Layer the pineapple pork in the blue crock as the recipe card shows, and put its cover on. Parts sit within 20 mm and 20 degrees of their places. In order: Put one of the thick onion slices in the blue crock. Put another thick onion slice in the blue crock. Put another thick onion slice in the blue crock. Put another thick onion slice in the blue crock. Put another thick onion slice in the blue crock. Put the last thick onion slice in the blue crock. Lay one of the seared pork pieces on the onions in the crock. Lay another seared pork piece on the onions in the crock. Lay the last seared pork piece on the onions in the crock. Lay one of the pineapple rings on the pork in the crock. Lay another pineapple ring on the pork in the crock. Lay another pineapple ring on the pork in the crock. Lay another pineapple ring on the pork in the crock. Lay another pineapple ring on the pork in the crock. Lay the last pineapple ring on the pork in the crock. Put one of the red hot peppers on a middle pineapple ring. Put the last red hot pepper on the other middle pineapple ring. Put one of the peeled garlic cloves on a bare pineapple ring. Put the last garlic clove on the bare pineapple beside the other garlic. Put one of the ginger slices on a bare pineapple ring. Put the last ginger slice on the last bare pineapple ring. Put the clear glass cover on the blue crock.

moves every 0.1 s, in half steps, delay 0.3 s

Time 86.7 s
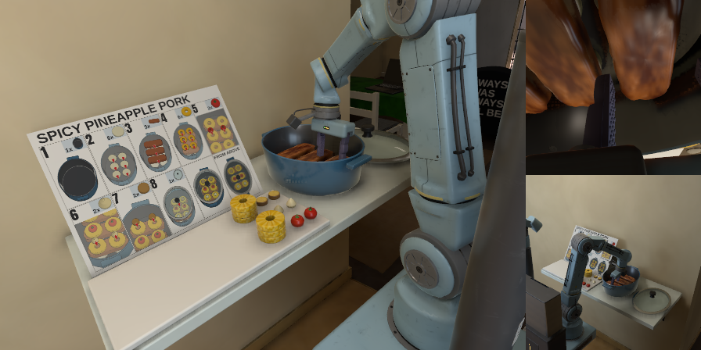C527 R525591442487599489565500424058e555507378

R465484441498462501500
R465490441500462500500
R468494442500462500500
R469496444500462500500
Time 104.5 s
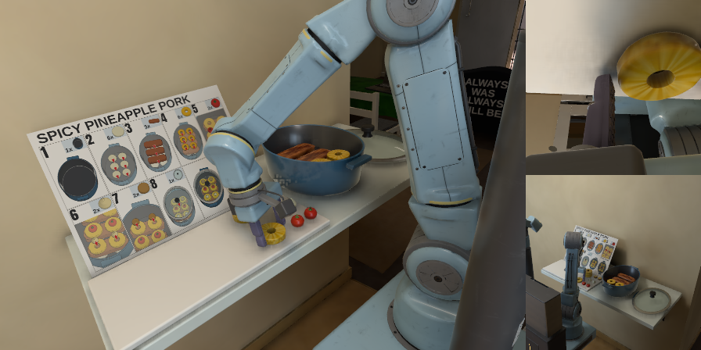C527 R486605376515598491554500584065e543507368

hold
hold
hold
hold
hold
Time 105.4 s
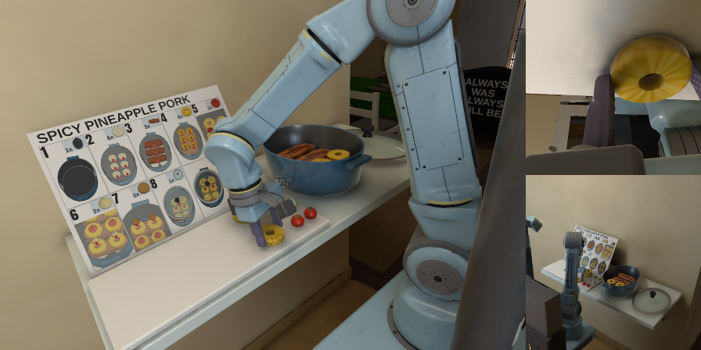C527 R486605376515598491554500584053e543507368

R515426544
R522432565
R526446581
R530456590
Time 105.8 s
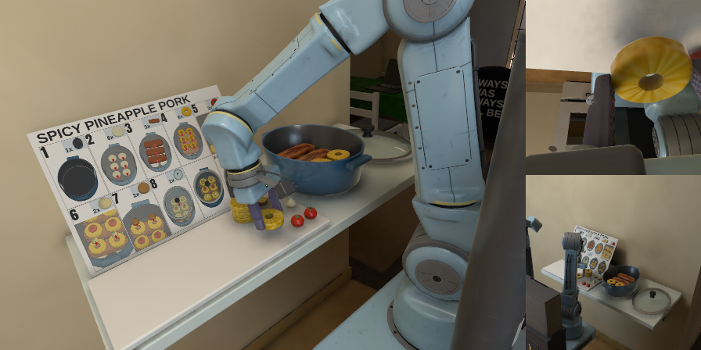C527 R487595380515598491554500584053e547506366

R531464592
R532468594
R531470596
R532476598
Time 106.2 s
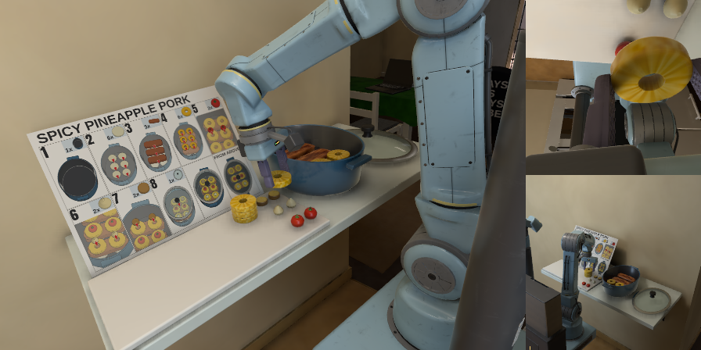C527 R494583397515598491554500584053e553505364

R532486598500500500500
R532496600
R532506598
R526512583
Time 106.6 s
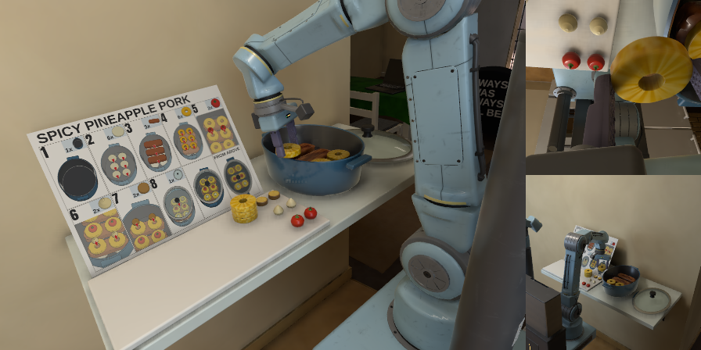C527 R501577418515598491554500584053e552506369

R521512563
R512508534
hold
hold
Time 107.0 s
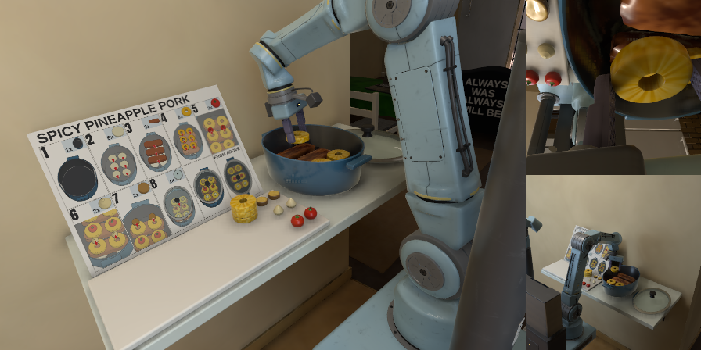C527 R508578438515598490554500584053e549508379

hold
R500526500
R500550500
R501562502
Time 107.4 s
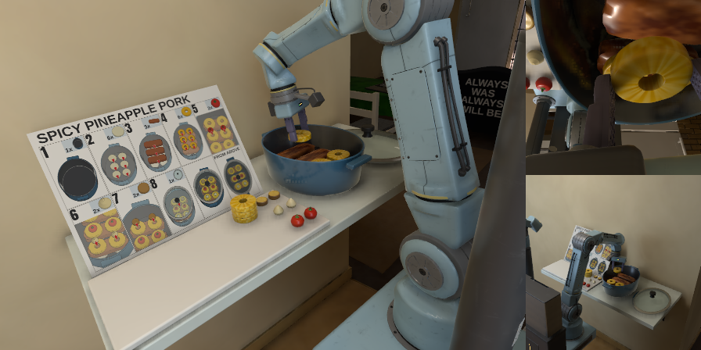C527 R509579440515598491554500584053e548509381

R500556500
R500546500
R500528500
R500514500
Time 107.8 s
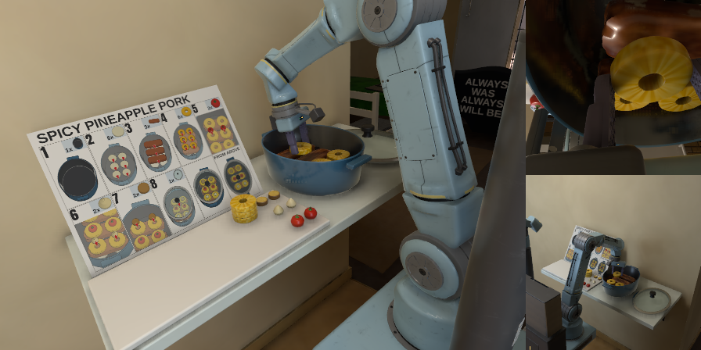C527 R510590441515598490554500584053e547509383

hold
hold
R500500500500500500512
hold
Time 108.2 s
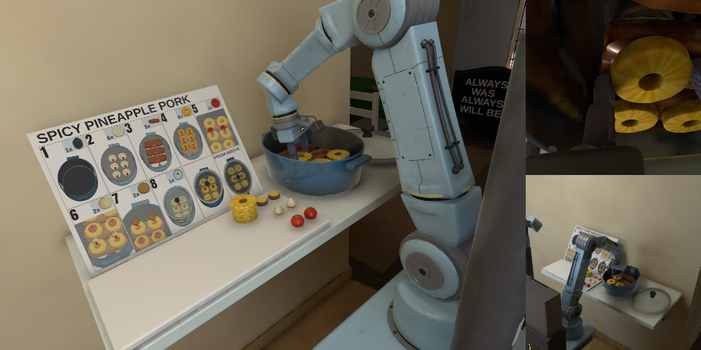C527 R509595441515598491554500584053e545510386

hold
hold
R500496500
R498480496
